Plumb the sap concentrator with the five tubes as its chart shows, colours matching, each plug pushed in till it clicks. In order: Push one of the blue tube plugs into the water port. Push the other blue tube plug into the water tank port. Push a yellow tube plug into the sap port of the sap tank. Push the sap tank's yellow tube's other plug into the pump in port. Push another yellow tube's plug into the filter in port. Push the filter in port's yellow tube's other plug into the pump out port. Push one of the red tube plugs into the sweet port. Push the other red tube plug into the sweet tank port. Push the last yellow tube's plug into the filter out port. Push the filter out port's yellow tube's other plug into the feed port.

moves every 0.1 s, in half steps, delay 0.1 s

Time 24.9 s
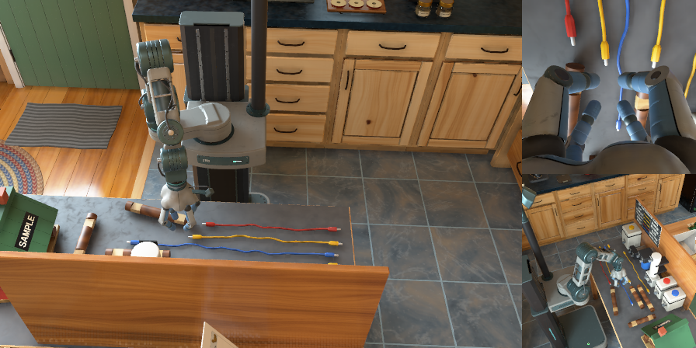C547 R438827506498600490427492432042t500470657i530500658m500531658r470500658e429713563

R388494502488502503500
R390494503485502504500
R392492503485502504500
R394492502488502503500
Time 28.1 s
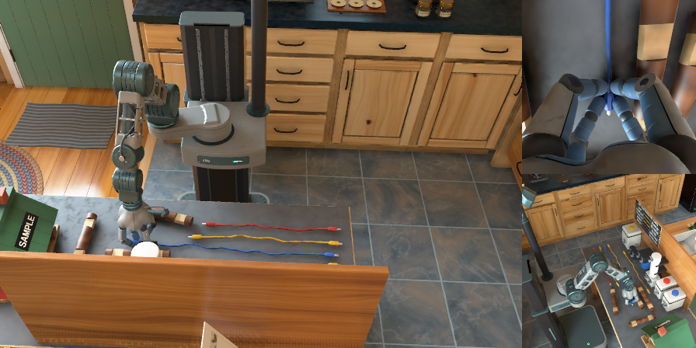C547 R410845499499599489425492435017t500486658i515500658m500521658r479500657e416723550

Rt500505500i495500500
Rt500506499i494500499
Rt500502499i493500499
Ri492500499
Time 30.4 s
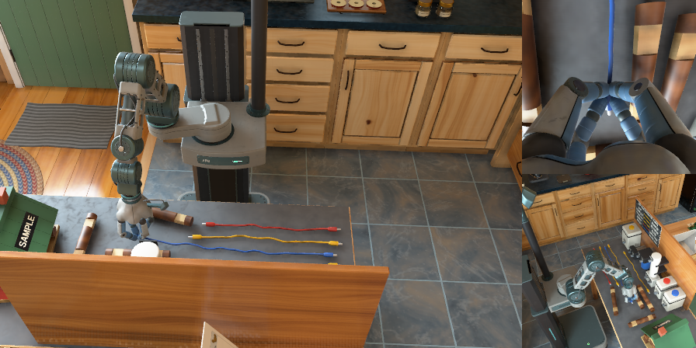C547 R410837500499599488426491433006t500490657i511500658m500515655r484500655e417718557

R507450494488472508500
R508454492490466509500
R510464491494464508500
R511478490498462510500
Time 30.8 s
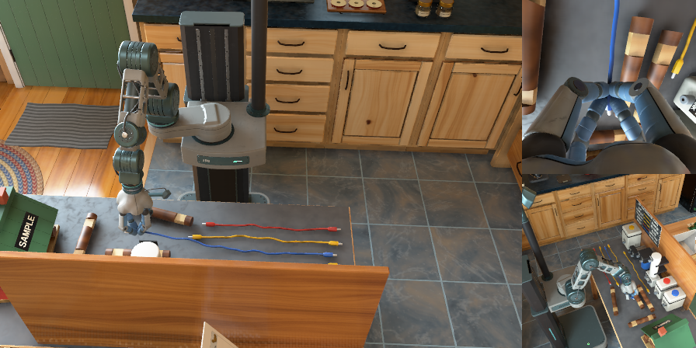C547 R412827498497598480443482420006t500490657i510500658m500515655r484500655e419714565

R511486490500462511500
R511490490500462511500
R511488490500464511500
R511488490500464511500
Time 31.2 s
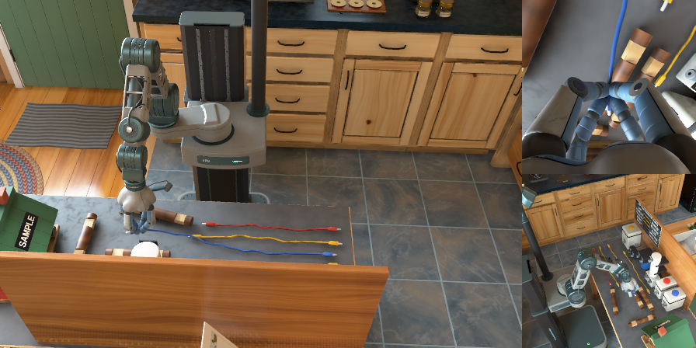C547 R414824496495598479469478408006t500490657i510500658m500515655r484500655e421714565

R511490490502462512500
R511490490502462512500i458500462e505504504
R512490488500462511500
R513490490500462511500
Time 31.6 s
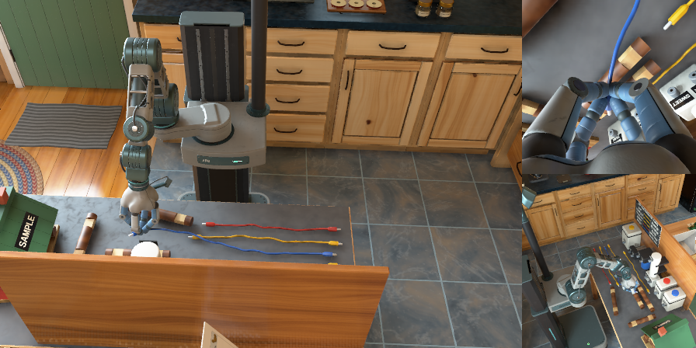C547 R416822494493597478497477403006t500490657i510500658m500515655r484500655e422714566

R514492487502462512500
R520494485503464512500
R525496482504464511500
R532502477504464511500
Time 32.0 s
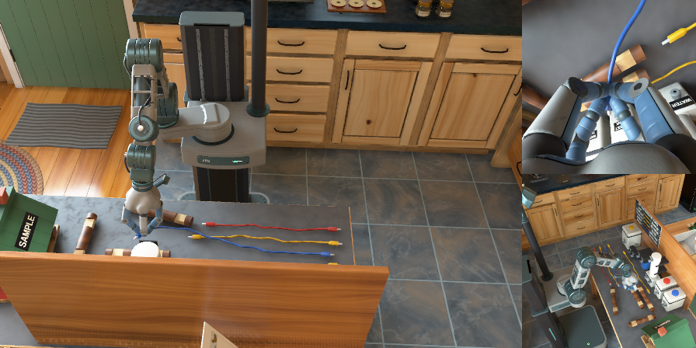C547 R420820491492597477525480405006t500490657i509500658m500515655r484500655e424714563

R539508471506464511500
R551514463510464513500
R560520456512464514500
R563530451516468513500
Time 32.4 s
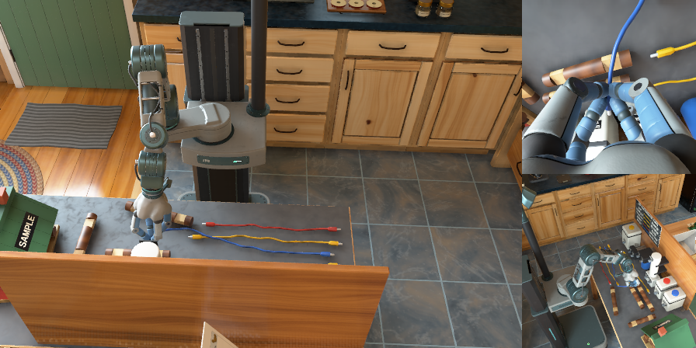C547 R429822484489597480551488415006t500490657i509500657m500515655r484500655e430717553

R561534450519476511500
R551538452523484508500
R539540460525490507500i459500463
R526534470522496505500
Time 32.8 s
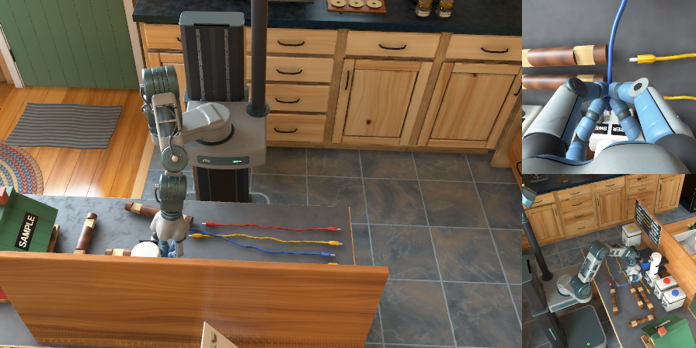C547 R440829475485599493565505424006t500490657i509500657m500515655r484500655e440725534

R518524479514500502500
R508512491506500501500
R502504496502500501500
hold
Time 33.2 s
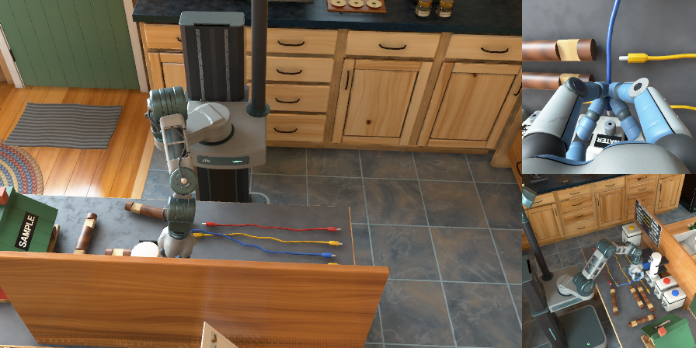C547 R443834472483598503565513426006t500490657i509500657m500515655r484500655e443729528

hold
hold
hold
hold
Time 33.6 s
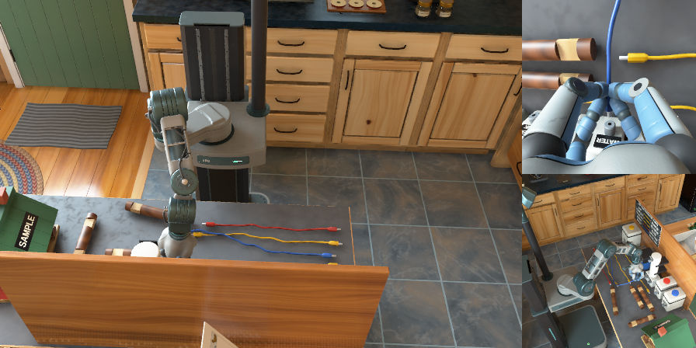C547 R443834471483598503565513425006t500490657i509500657m500515655r484500655e443729528

hold
hold
R500500489509504500500
R501498478516506498500
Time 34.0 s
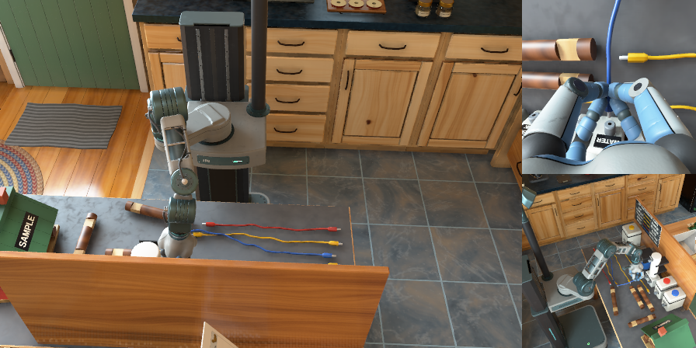C547 R443834471483598503565514425006t500490657i508500657m500515655r484500655e443730526

R501502472513504499500
R500502476
R499504482
R500506485
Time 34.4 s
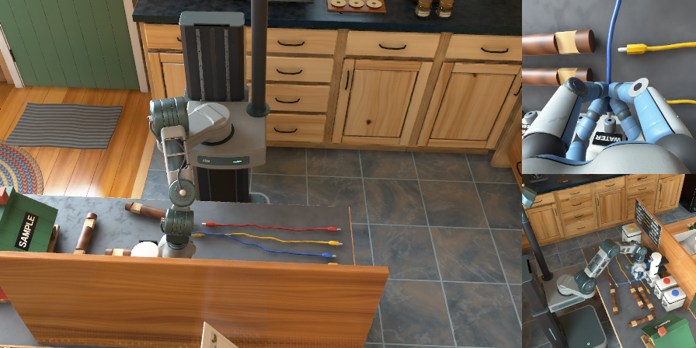C547 R443834466483598511563519425006t500490657i508500657m500515655r484500655e445734520

R499508487t500530478
R498506488
R498504490497498501500
R500500489496498500500i460500464
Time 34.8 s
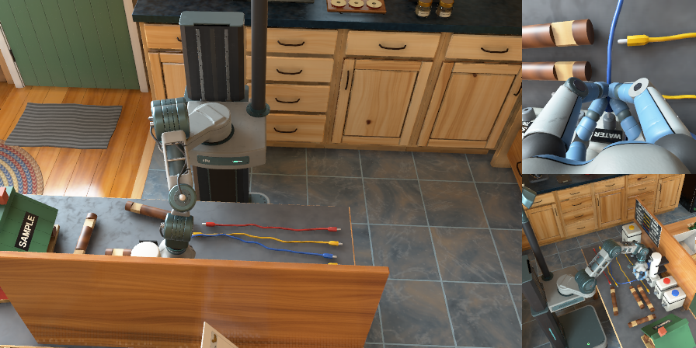C547 R443836464483598511563519425006t500490657i508500657m500515655r484500655e445736518

R501498492
hold
hold
hold
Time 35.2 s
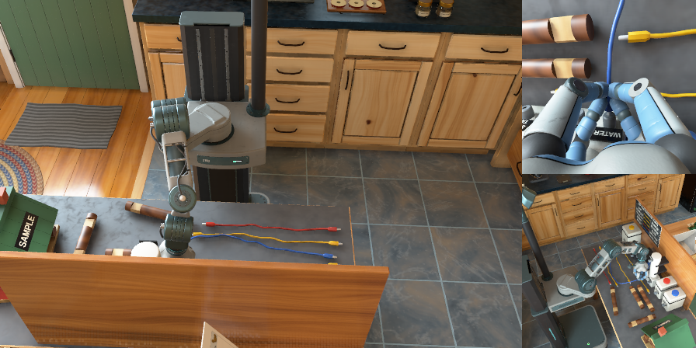C547 R443836463483598510564518425006t500490657i508500657m500515655r484500655e445736518

R501496492496500500500
R501494487494500499500
R500496485489498500500
R501496483487498501500
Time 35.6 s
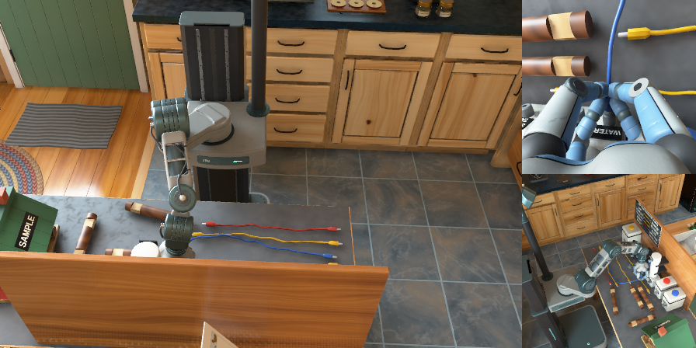C547 R443836462483598507564516425006t500490657i508500657m500515655r484500655e445735518

R502494481
R501492477496500498500
R501490477
R502488481
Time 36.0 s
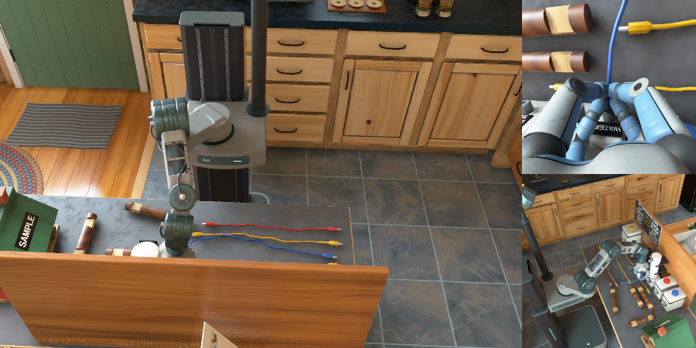C547 R443835461483598506564515425006t500490657i508500657m500515655r484500655e445736518

R502488479
R502486479e498502506
R502490479
R502494481
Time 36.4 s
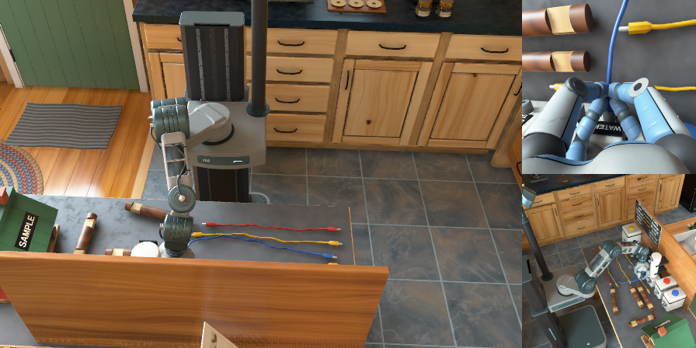C547 R443835460483598507564516425006t500490657i508500657m500515655r484500655e445737518

R501496487
R501498492
R502498496
R502500501
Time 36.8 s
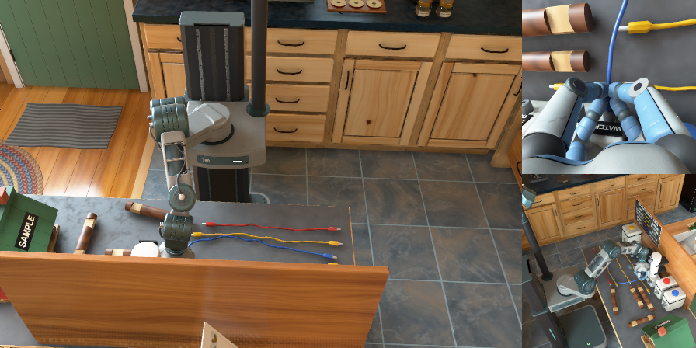C547 R443835461484599505564514425006t500490657i508500657m500515655r484500655e445736519

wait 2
R500498500r537500471
Rt500520485i471500476m500472480r528500480
Rt500501496i496500493m500493495r508500495
Rt500486500i515500500m500508501r493500501
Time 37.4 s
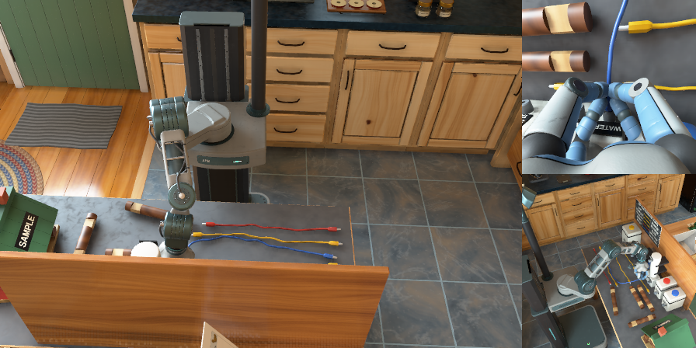C547 R443835461484599504564514425006t500490656i509500657m500515655r484500655e444735519

R500500500t500483502i518500502m500511502r490500502
Ri514500503m500512503r489500503
Rt500495501m500507502r493500502
Rm500502501r498500501
